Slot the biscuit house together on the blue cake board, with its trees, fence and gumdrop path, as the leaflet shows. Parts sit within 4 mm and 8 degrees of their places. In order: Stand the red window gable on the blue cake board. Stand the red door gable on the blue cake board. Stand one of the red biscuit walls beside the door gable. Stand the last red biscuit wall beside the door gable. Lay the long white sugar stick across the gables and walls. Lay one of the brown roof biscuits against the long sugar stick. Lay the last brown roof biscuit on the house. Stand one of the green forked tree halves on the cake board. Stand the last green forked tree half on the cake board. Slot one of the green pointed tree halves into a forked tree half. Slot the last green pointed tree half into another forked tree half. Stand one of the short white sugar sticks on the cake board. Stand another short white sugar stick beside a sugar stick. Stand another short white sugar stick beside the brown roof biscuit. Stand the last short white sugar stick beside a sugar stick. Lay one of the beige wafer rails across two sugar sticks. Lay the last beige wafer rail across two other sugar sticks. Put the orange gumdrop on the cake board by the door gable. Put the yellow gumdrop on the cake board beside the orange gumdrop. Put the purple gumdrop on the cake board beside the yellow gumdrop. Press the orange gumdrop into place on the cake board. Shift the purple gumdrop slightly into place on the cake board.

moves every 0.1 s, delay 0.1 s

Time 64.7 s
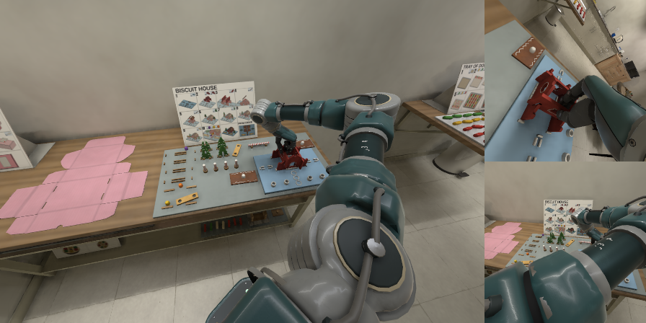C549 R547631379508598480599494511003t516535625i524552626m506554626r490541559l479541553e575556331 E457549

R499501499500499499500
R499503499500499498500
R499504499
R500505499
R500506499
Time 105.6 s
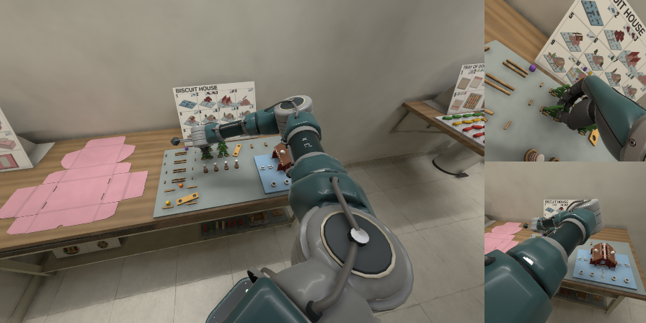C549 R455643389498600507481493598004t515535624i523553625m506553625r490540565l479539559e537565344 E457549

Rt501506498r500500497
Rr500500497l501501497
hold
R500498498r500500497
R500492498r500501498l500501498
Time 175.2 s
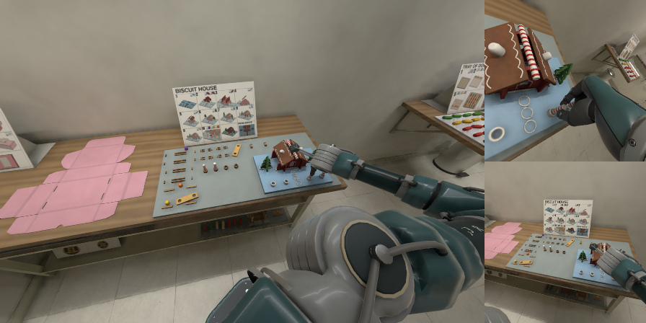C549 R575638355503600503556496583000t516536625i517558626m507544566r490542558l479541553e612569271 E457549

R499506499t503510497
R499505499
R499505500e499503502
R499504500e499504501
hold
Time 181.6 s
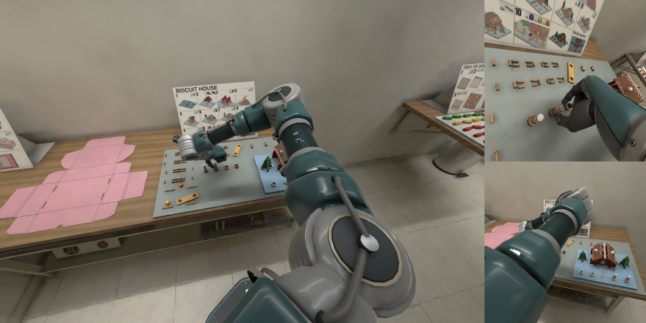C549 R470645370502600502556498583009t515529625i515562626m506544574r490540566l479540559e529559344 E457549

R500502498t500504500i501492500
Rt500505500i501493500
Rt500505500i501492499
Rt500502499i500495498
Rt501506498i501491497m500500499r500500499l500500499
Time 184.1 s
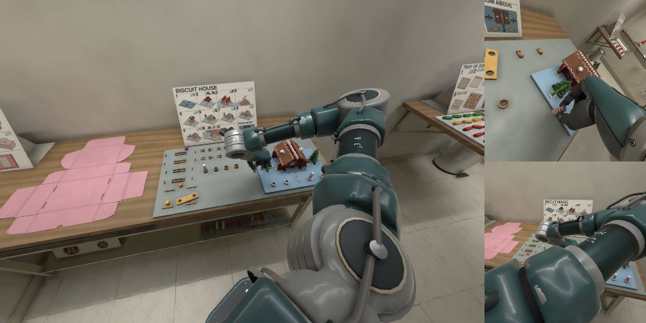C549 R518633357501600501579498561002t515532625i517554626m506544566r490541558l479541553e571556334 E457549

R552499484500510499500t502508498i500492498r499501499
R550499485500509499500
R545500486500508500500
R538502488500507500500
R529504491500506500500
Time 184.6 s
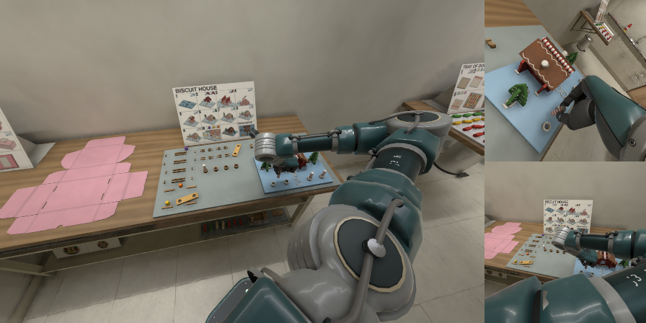C549 R542633351502600501588498548002t516532625i516554626m506544565r490542558l478541553e592559317 E457549

R519506494500504499500
R510506496500502499500
R504503498
hold
hold
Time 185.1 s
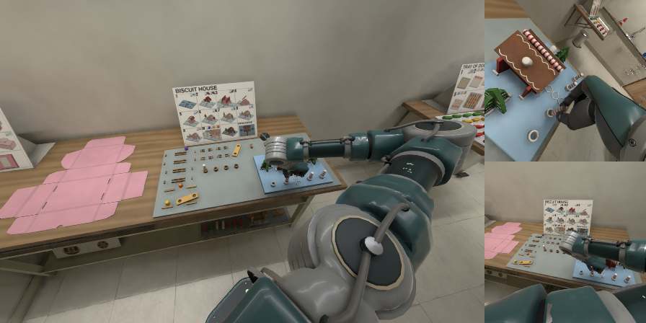C549 R549635349502600501590498543002t516532625i516554626m506544565r490542558l478541553e597559310 E457549

hold
R499500499
R500502500502500498500
R500504500
R500505500501500498500
R500505500
R500505499
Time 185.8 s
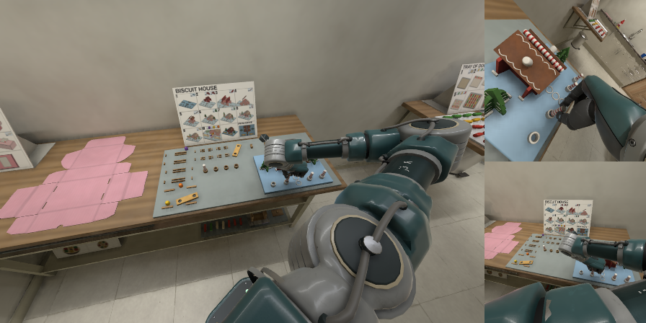C549 R549637349504600502590495543002t516532625i516554626m506544565r490542558l478541553e596559312 E457549

R500505498
R499505498
R499505499
R499505499
R500506499
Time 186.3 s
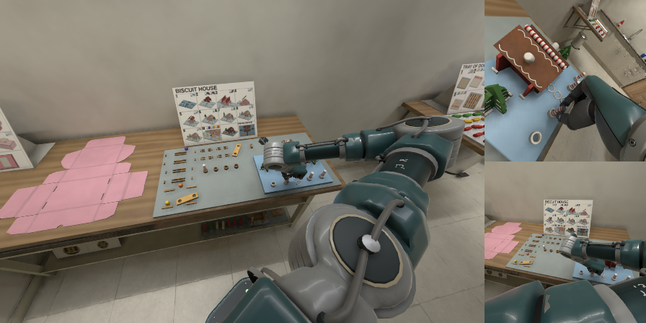C549 R549640349505600502590495543002t516532625i516554626m506544565r490542558l478541553e595559313 E457549

R500506499t500508498
R500504499
hold
hold
R500499499t500504499i500496499
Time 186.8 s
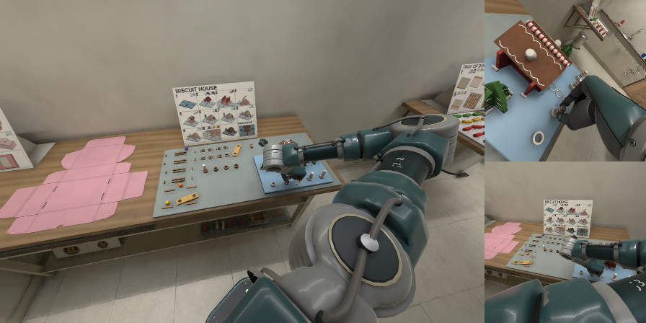C549 R549642349505600502590495543002t515532625i516554626m506544565r490542558l478541553e594559314 E457549

Rt501500500i500501500
R499498499t500499500
Rt500499500i500502500
Rt500499499i500503500
Rt500498499i499505500
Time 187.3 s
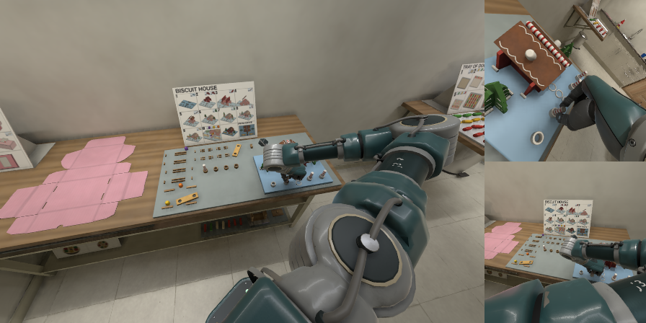C549 R549641349505600502590495543004t515529625i516554626m506544565r490542558l478541553e594559314 E457549

Rt500493500i498516499m500500503r500500502l500500502
Rt500491500i498520499m500500506l500500503
Rt500495500i499513498m500500503r500498506
R500500499t500501500i500503499m500500502r500499505l500500503
R500497499t500499500i500501500m500500502r500499505
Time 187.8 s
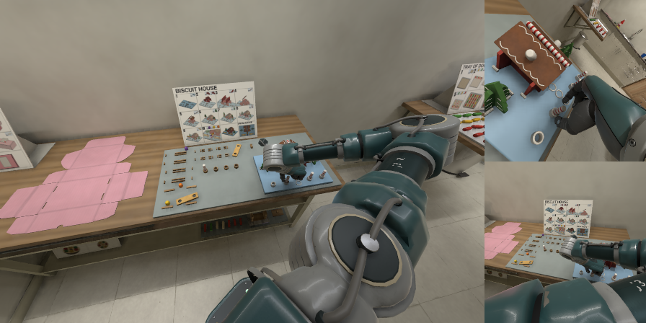C549 R549641349505600502590495543021t515521624i515570625m506544570r490541562l478541556e594559314 E457549

R500490498t500498500i500502500r500500502
R500482498t500499500m500500502r500500502l500500501
R500476498m500500502
R493475500m500500502
R480478503500499500500m500500502l501499501
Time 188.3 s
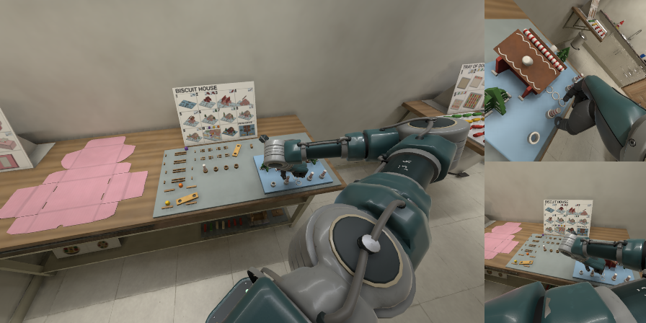C549 R549634349505600502590495543022t515521624i515572625m506543573r490540566l478541558e597559311 E457549

R465486507500497500500
R453495510500496500500
R447501511500496500500
R444503510500496501500l500499501e452494540
R445504510500496501500
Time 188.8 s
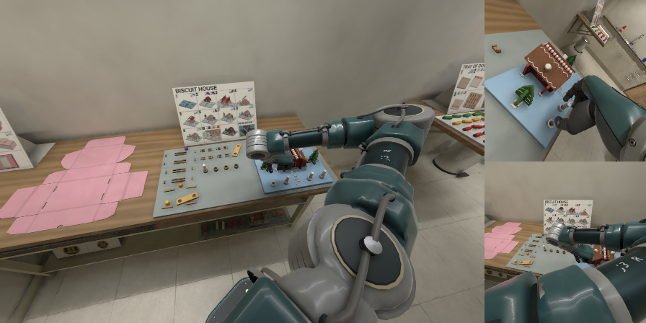C549 R530630353505600502588495548021t515522624i515572625m506543574r490540566l478540559e579557328 E457549

R445504510500495501500
R446504510500495500500
R446503510500495501500l501500500
R446504510500496501500
R446504509499495501500e448494516
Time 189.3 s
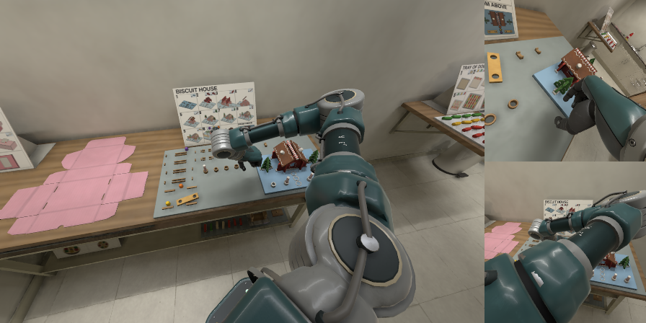C549 R505633358504600502584495554021t515522624i515572625m506543574r490540566l478539560e559558339 E457549

R445503510500495500500e446493512
R445502511500495501500e448497508
R447504509500496501500e451503505
R449504509500496501500
R452504508501496500500
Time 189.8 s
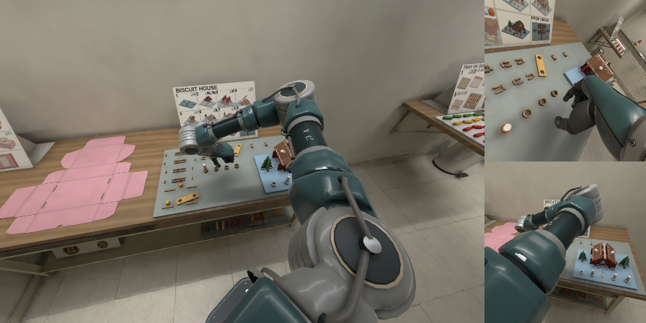C549 R476635364503600501579497561021t515522624i515572625m506543574r490540566l479539560e528556344 E457549

R457504507500496501500
R466505506500497501500
R478508504
R487508502501499500500
R494504500
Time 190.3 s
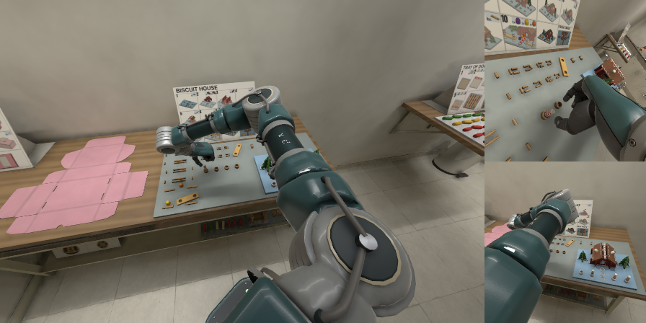C549 R459638367503600501576497564021t515522624i515572625m506543574r490540566l479539560e515560343 E457549

hold
hold
R501504499500499501500t500503500i500498500
R500509499t500505500i500496500
R501513498t500505500i500496500
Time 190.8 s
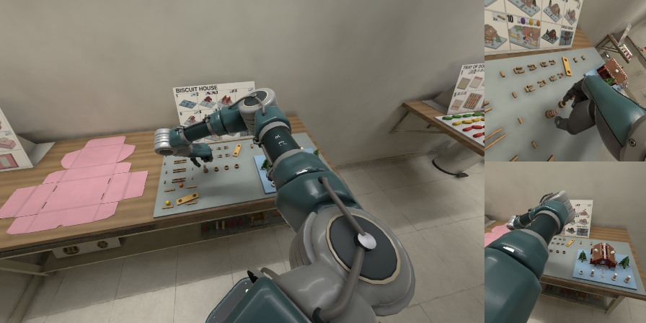C549 R458640368502600501576497565020t515523624i515572625m506543574r490540566l479539560e513561343 E457549

R500512498t500505500i500496500
R500510498t500504500i500496500
R500506499t500504500i500496500
R500502499t500504500i500495500
Rt500504500i500495500
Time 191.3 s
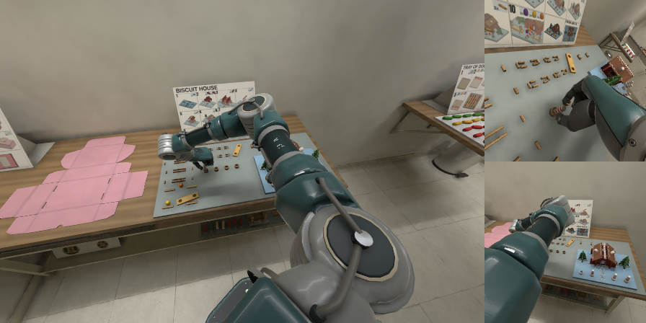C549 R458645368502600501576497565011t515529624i515566625m506543574r490540566l479539560e513564342 E457549

Rt499504500i500495500
Rt500504500i501495500
Rt500505500i501495500
Rt500505500i500495500
Rt500502499i500498499
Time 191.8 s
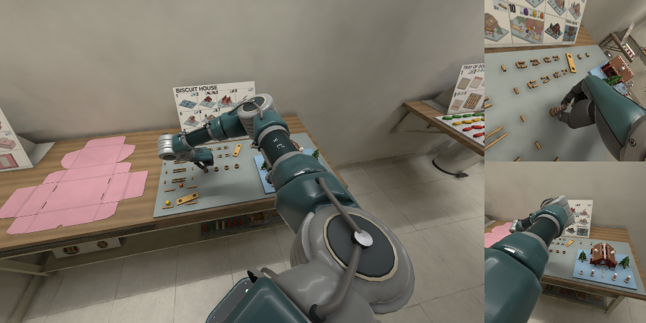C549 R458645368502600501576497565001t515535625i516559626m506543574r490540566l479539560e513564342 E457549

Rt501506498i501494498m500500498r500500498l500500498
Ri501494497m500500497r500500497
R500495499t501508498i501493498l501500497e499494500
R500488498m500500497r500500497
R501479498m500500497r500500497l501501497
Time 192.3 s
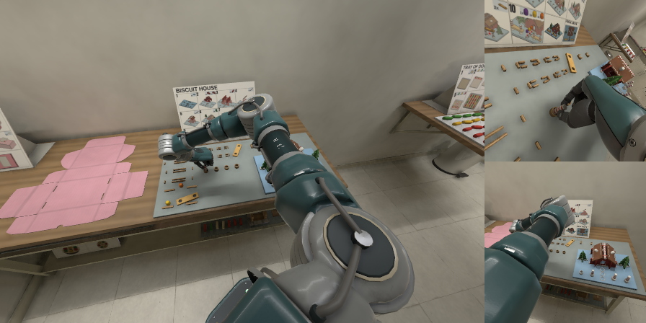C549 R458645368502600501576497565000t515535625i516558625m506544572r490540564l479539558e513563342 E457549

R503473497m500500497
R513473495m500500497r500500497l500501498
R530480490
R546489486m500500497r500501498l500501498
R555494484
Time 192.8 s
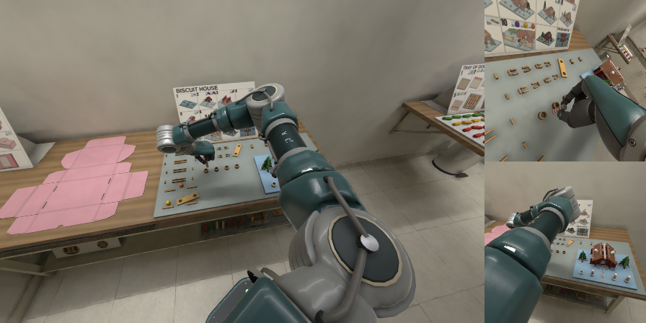C549 R463634366502600502576497565000t515536625i516558625m506544568r490540560l479540554e521557344 E457549

R557498483
R557499482t500507498r500501499
R557500482
R557500482
R558500482
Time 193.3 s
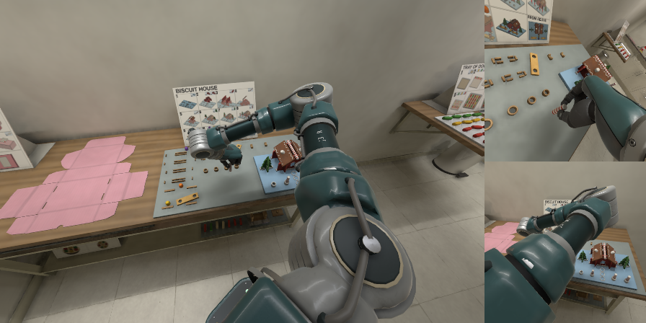C549 R491633358502600502575498566000t515536624i516559625m507544566r490542558l479541553e548557342 E457549

R558500482
R557500483
R556500483
R551500484
R544501486
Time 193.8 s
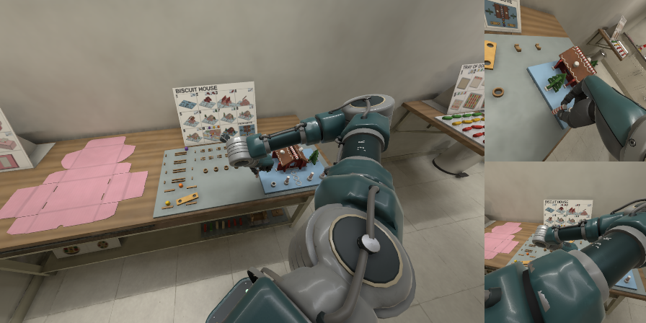C549 R519633350501600502576498565000t515536624i516559625m507544566r490542558l479541553e577558330 E457549

R533503489
R522506493
R512506496e511503488
Re505503494
R501501498
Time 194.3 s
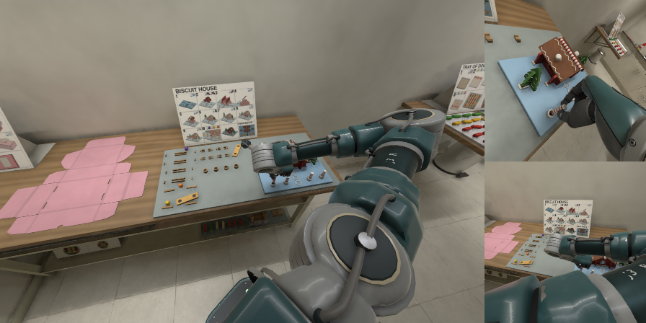C549 R535635346501600501576498565000t515536624i516559625m507544566r490542558l479541553e591559318 E457549

hold
hold
hold
R498501499501500498500
R496502498503500497500
R496504498
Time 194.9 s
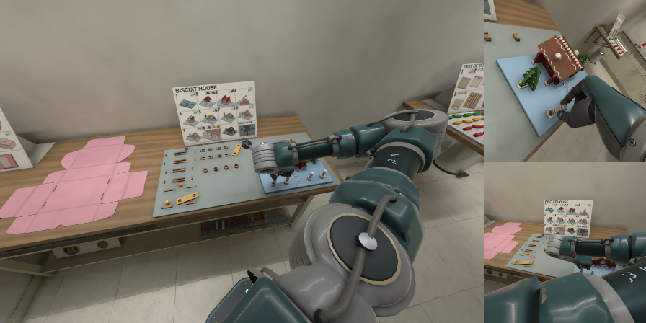C549 R534635346503600502576496565000t515536624i516559625m507544566r490542558l479541553e589559320 E457549

R498505498
R500506499
R500506499
R500506499
R500505498
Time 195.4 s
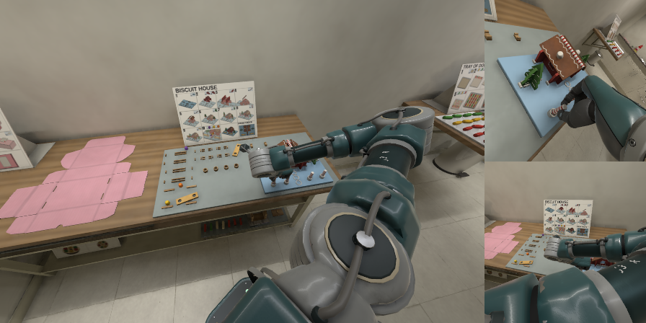C549 R534638346504600504576494565000t515536624i516559625m507544566r490542558l479541553e588559321 E457549

R500505498
R500505499
R500506499t502507498
R500505499
hold
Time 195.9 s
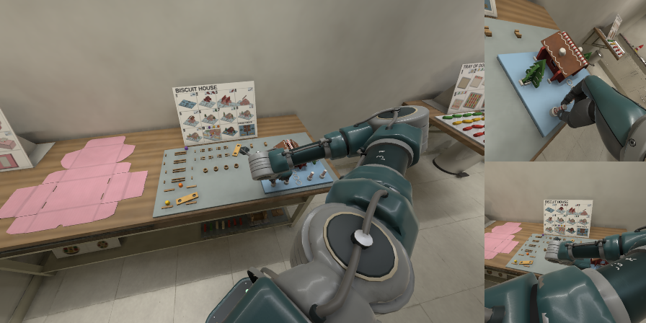C549 R534641346504600504576494565000t515536625i516559625m507544566r490542558l479541553e587559322 E457549

hold
hold
Rt500503499i500497499
R499499499t499500500i500499500
Rt500499500i500501500
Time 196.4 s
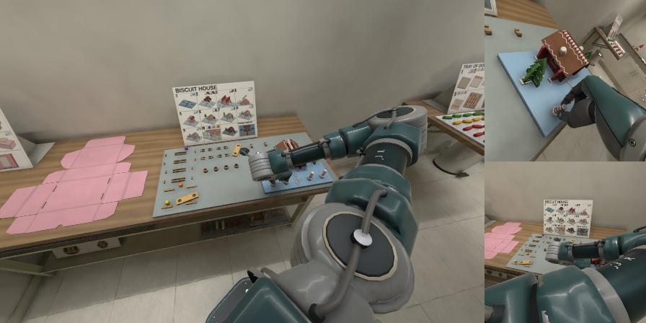C549 R534641346504600504576494565001t515535625i516559625m507544566r490542558l479541553e587559322 E457549

Rt500499500i500502500
R500499498t501498500i500503500
Rt501497500i500503500
Rt500493500i499506500m500500502r500500502l500499502
R500499499m500501504r500499505
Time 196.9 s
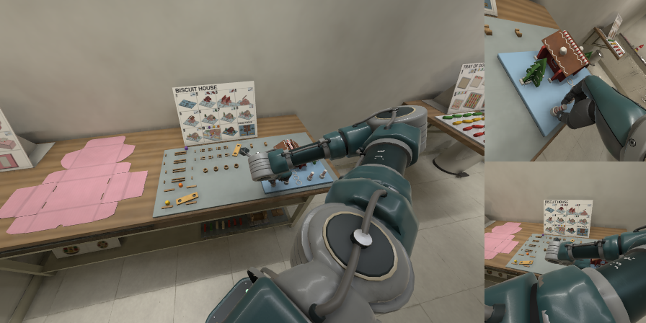C549 R534641346504600504576494565005t515533625i516562626m507544565r490542558l479541553e587559322 E457549

Rm500500504r500500504l501498503
Rm500501504r500500503l501498503
R500497499t500498500i500502500m500500502r500500502
R500491499t500493500i500507500m500500502r500500502l500500502
R500483498t500487500i500512500m500500502r500500502
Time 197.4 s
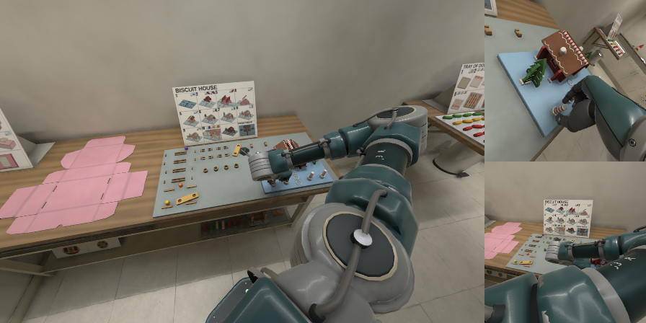C549 R534640346504600504576494565015t515526625i515568626m507544571r490541564l479538557e587559322 E457549

R500476498l500500501
R498472500500499500500m500500502r500499501l500500501
R495471505500494499500m500499502r500499501l500500501
R491473510500488499500
R489481514500484498500l500501501
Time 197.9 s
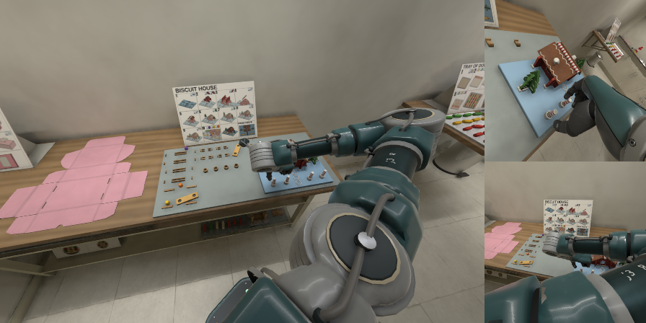C549 R533630347504600504573494568032t515514625i515579626m507544573r490540566l479538559e590558319 E457549

R487489517500481498500
R487495518500480498500
R487498518500480498500
R487500517501480498500
R486501517501480498500
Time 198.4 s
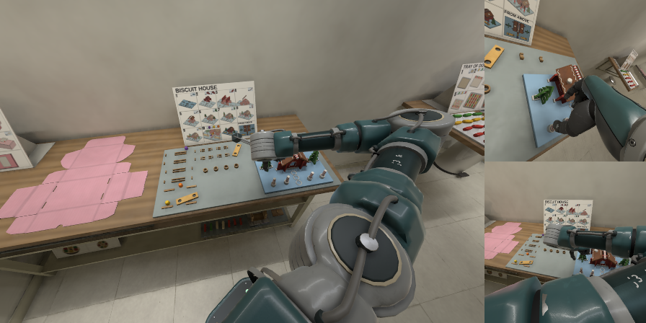C549 R527624357506600505546493589032t515514625i515579626m507543574r490540566l479539559e591558317 E457549

R486502517500480498500
R486503518500480498500
R487504518500480498500
R487504517500480499500
R487504517500480499500
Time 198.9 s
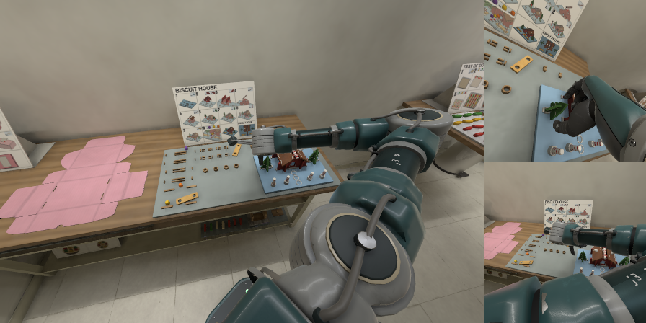C549 R520626366508599507512492599032t515514625i515579626m507543574r490540566l479539560e591558318 E457549

R487504517501481499500
R487504518501481498500
R487504518500480498500
R487504517500480498500
R487504517500480499500
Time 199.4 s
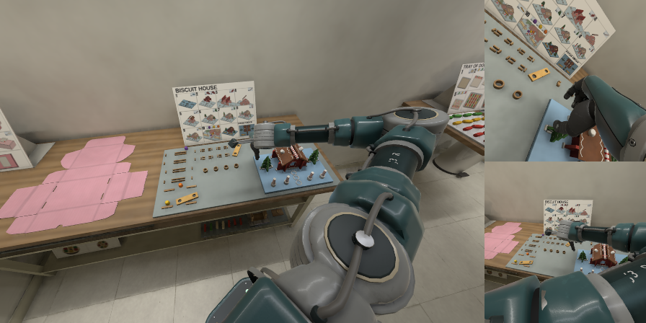C549 R513629375508599509477493597032t515514625i515579626m507543574r490540566l479539560e590558319 E457549

R487504517500480499500
R487504517500480499500
R487504517500480498500
R487504517500481498500
R487505518500481498500e489498511
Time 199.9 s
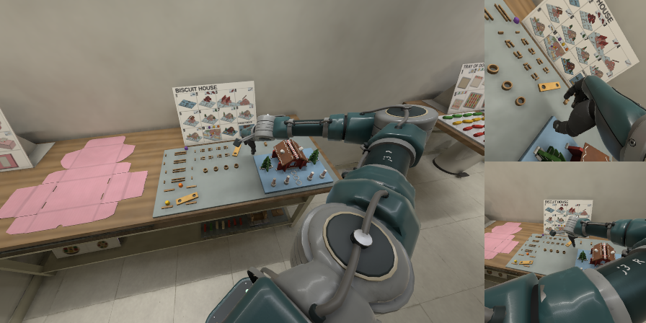C549 R506631385508599511445495584032t515514625i515579626m507543574r490540566l479539560e586558323 E457549

R487505517500480499500
R487505517501480499500
R487506517501480498500
R487507517500480498500
R487508518500480498500
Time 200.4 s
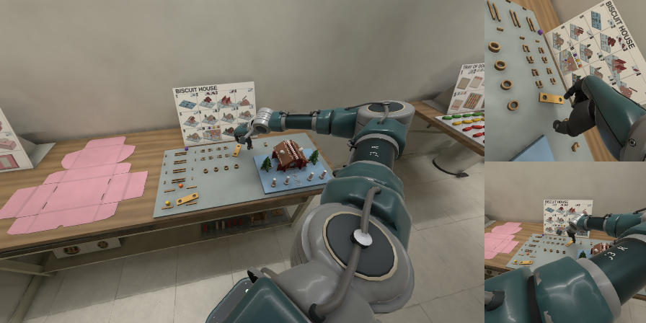C549 R500635393506599513422497563032t515514625i515579626m507543574r490540566l479539560e580559327 E457549

R488510517501481498500
R488512516501482498500
R489515514501483498500e472501516
R490517511500486499500
R493516508501491499500
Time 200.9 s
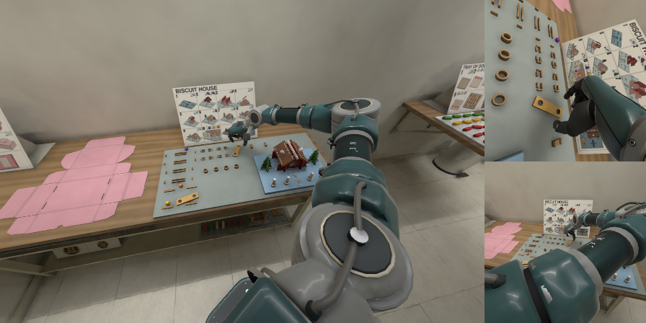C549 R494642403505599515405500533032t515514625i515579626m507543574r490540566l479539560e565560336 E457549

R497517501500495499500
R499509499
R500502498
hold
R500499498
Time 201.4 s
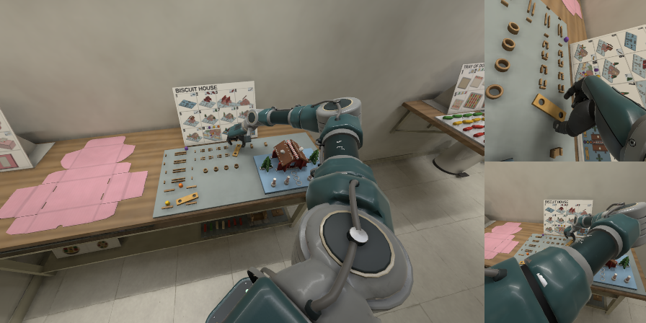C549 R492647404505599515404500527032t515514625i515579626m507543574r490540566l479539560e563563337 E457549

Rt500502500i500499500
R500503498500499500500t500505500i500495500
R501507497t500505500
R501512497t500505500i500494500
R500512497t500505500i500494500
R500511497t500505500i500494500
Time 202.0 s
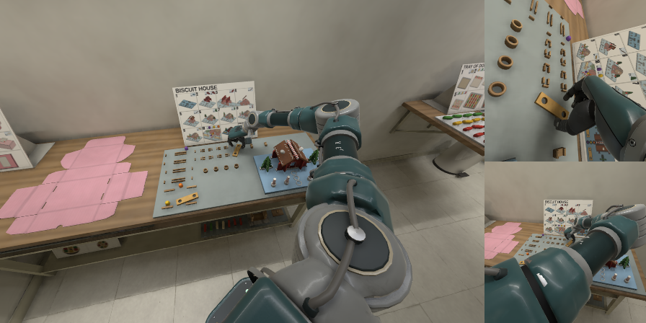C549 R492651404504599515403500526024t515519625i515573626m507543574r490540566l479539560e562565337 E457549

R500506498t500505500i500494500
R500503498t500505500i500493500
Rt500505500i500493500
Rt500506500i500493500
R501501498500500500500t500506499i501492499
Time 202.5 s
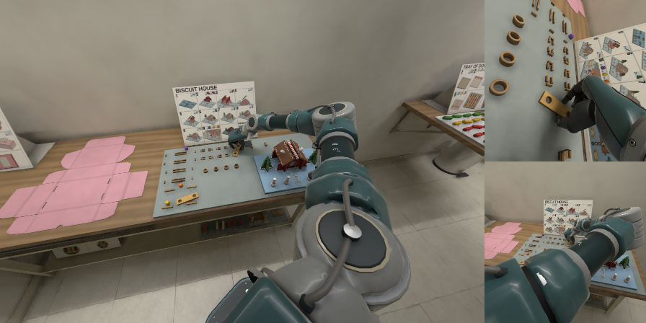C549 R492653404504599515403500526014t515526625i515565626m507543574r490540566l479539560e561566338 E457549

Rt501503499i501495499
Rt501507498i502491497m500500498r500500498l500500499
R501502498t501507498i502490497m500500497r500500497l501500497
Rt500508498m500500497
Ri501491498m500500497r500500497
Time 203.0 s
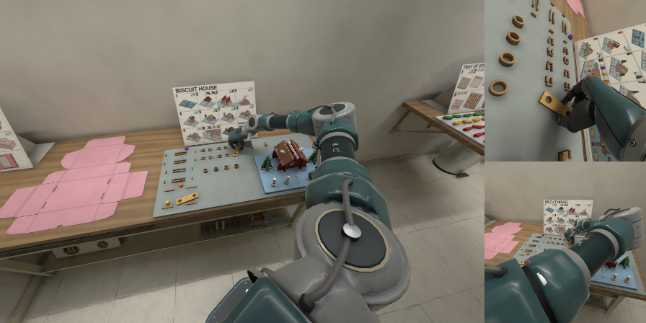C549 R492653404503599516403499526012t515527624i516563626m507543572r490540564l479539558e561566338 E457549

R501499498m500500497r500500497l500500498
R501493498
R501484498t501508499m500500497r500501497l500500498
R500472498t501506499i501493498m500500497l500501498
R502464496500501500500i501494498r499501499e511482496
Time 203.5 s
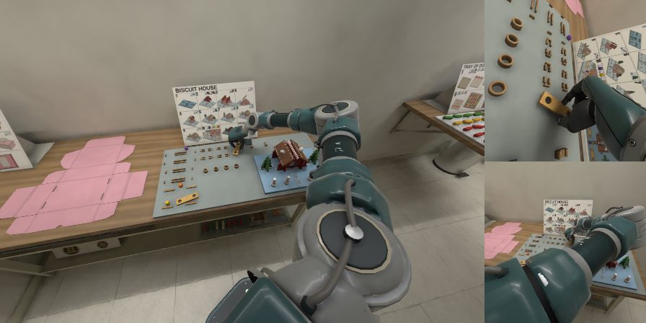C549 R492650404504599515403500526012t515526625i515563626m507544568r491540560l479539555e562565337 E457549

R507456494500503500500m499500500l500501500
R514453490500505500500
R525456485500508500500r500501501
R534462480500512500500
R542472476499515500500
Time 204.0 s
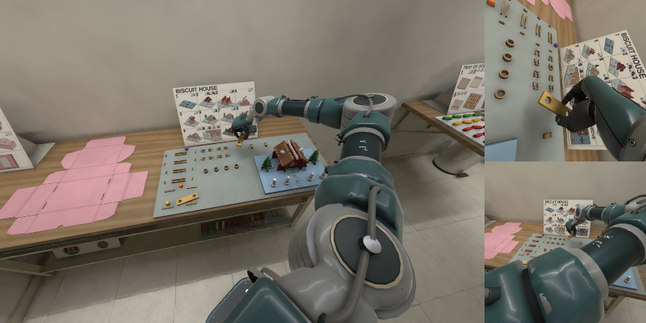C549 R502628399506599516407500536012t515526625i516563626m506544567r490541560l478541554e578557329 E457549

R546482474499517500500
R548491473499517500500t501508498e540508461
R549494472500517500500t501509498i500493498e537511458
R549495472500518500500i501492498r500500499e534513456
R550495472499518500500m500501499l500500499
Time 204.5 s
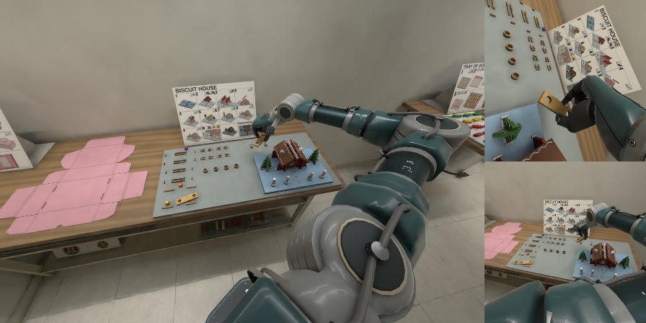C549 R526621387510599513422499562012t515527625i515563626m506544567r490542560l478541554e598560309 E457549

R549496472499518500500r500500498
R550496472499518500500
R550496473500518499500m500500499
R550495473500517499500e517507452
R549496473500517499500e513507454
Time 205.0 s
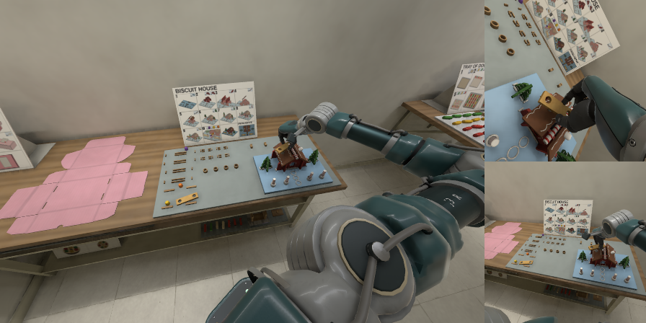C549 R551619374513599509445500583012t515527625i515563626m506545566r490542558l478541553e610564285 E457549

R549497473499518500500e511505453
R549500473499518500500t501507498e507504456
R548505474499517500500t501506499i500494499m500500501e505503457
R544514476500516499500r500500501l501500501e502505463
R537522480500513499500m500500502e500507470
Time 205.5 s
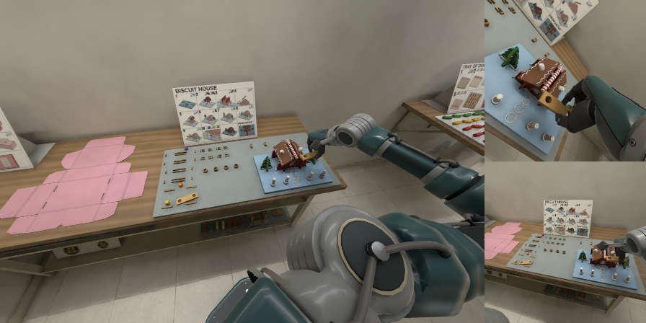C549 R573620363515599505469500595012t515527624i515563626m506544566r490542558l478541553e613566266 E457549

R525528486500509500500r500500502e499509480
R515529492500506500500e499508490
R506526496e498509500
R501518499e499507502
R498509500e499504504
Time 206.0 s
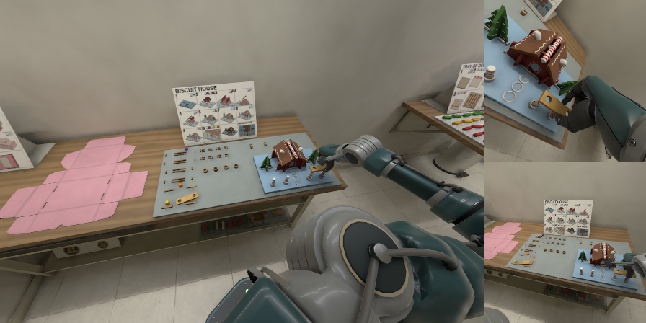C549 R583633358516599503482500598012t515527625i515564626m506544567r490542560l479541554e613570257 E457549

Re500500503
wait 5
R498500500
hold
hold
hold
R499500500499499500500
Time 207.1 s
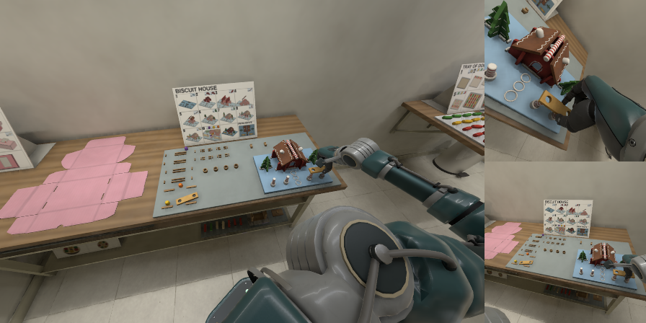C549 R583634358516599503481500598012t515527625i515564626m506544567r490542560l479541554e613570257 E457549

R499502500498498500500
R500504500
R499505500
R499506500500499500500
R499506500
